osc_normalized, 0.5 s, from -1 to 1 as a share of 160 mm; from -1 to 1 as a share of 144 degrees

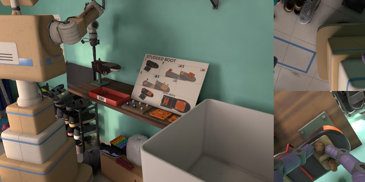R 491 -175 947, 0 0 -100, 90 44 0, 16, tips 0 -17 146, 0 16 147. L 272 219 727, 0 0 -100, 0 -100 0, 126, tips 0 75 146, 0 -74 147. Base. Camera -911 -860 1269, 91 24 -35, 25 -97 0

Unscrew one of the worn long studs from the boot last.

[-0.003, -0.001, 0.003, -0.001, 0.002, -0.298, 0.74, 0.000, 0.000, 0.000, 0.000, 0.000, 0.000, 0.000, 0.000, 0.000, 0.000, 0.000, 0.000, -1.00, 0.000, 0.000, 0.000, 0.000, 0.000, 0.000, 0.000, 0.000, 0.000]
